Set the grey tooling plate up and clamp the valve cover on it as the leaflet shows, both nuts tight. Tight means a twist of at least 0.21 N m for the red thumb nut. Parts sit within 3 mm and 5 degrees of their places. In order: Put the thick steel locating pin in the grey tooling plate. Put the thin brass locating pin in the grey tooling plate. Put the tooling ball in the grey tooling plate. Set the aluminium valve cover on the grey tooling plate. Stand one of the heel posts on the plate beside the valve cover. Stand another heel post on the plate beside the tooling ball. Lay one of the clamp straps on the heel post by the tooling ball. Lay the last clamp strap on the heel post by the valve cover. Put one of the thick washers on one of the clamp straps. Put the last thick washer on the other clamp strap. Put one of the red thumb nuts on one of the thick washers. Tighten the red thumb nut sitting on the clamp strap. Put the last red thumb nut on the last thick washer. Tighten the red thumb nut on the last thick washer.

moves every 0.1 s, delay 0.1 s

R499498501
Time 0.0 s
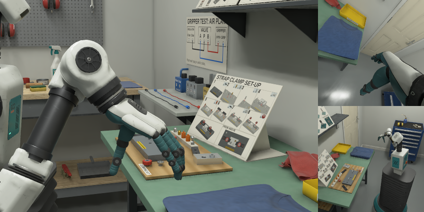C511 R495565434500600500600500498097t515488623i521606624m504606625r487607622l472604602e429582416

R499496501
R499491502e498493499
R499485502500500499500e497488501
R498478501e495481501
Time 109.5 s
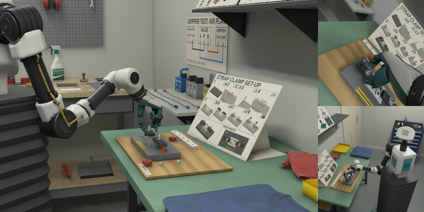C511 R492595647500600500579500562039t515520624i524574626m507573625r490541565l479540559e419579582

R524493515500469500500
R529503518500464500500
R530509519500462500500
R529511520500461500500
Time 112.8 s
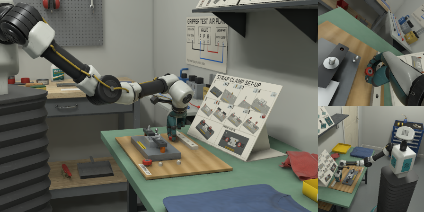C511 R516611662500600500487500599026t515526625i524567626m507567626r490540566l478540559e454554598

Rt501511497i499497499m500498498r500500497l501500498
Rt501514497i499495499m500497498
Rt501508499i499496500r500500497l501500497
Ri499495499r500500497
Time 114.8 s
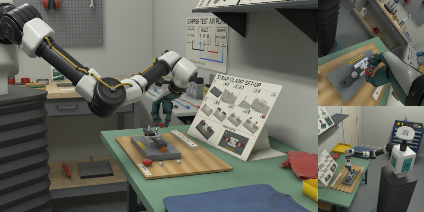C511 R504587621501600500433501574024t515528624i524567625m506567625r489543556l478542551e461553559

R494506482500492501500
R497506493
hold
R499500501
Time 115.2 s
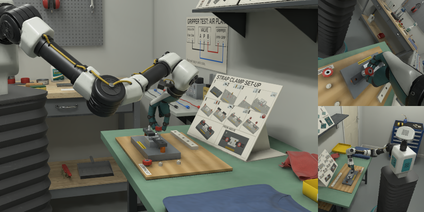C511 R502589615501600500426500567024t515528624i524567625m506567625r489543556l478542551e462550551

R499499500
R499499500
hold
hold
hold
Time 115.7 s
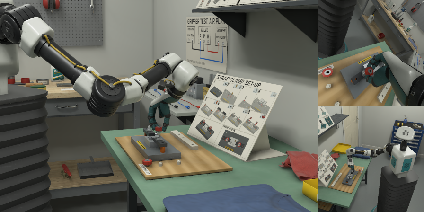C511 R502590615500600500426500567024t515528624i524567625m506567625r489543556l478542551e462551551

hold
hold
hold
R499498501
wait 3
R499500499
R498502499
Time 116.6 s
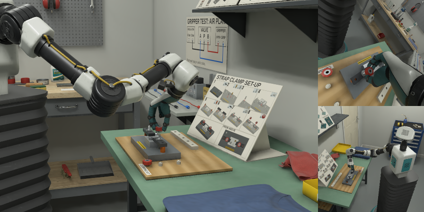C511 R502590615500600500426500567024t515528624i524567625m506567625r489543556l478542551e462551552

R498504499
R499504500
R499504500
R499503500
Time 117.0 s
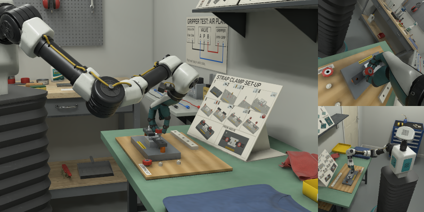C511 R502592615500600500426500567024t515528624i524567625m506567625r489543556l478542551e461552552

hold
hold
hold
R499501500t500512497i498493498
